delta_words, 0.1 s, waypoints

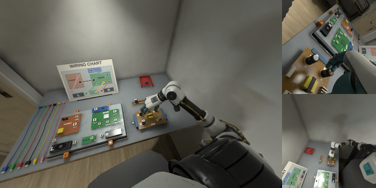R 60 530 357, -8 98 18, -96 -3 -29, 58, tips 15 10 124, 24 83 125, 7 83 125, -10 40 65, -22 39 58. Base. Head -25 45. Camera 636, 0 72 70, 100 0 0

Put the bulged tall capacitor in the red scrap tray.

R left 27 away 6 tipaway 3 cw 11 tipleft 4 close 1t500500500i500500500m500501500r500501501l500500500 B500500500 E500500
